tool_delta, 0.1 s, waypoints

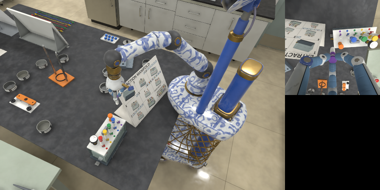R -107 779 618, -1 100 1, -86 0 -51, 14, tips 0 -14 146, 13 8 146, -14 8 146. Base. Camera 1924, 3 78 63, 100 -4 0

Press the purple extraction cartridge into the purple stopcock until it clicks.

R538521553499500497486t500515492i480488487m520488487 B500500499
